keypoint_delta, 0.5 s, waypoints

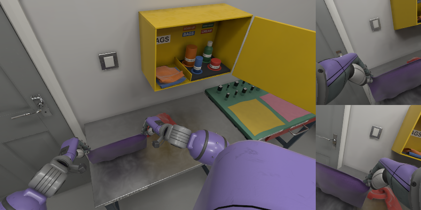R -47 627 453, -43 89 14, -36 -31 88, 0, tips 13 48 123, 22 50 126, 4 54 128, -13 47 121. L -278 620 358, 20 89 40, 37 31 -88, 0, tips 15 -41 125, 22 -51 126, 8 -49 124, -13 -47 122. Base. Camera 824, 1 70 71, 100 -2 0

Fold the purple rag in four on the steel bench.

R519540461502500498502500498t508534479i496475487m501483490r500501500 L515537470512505475508507485t506459476i496527486m497511494 B500500500
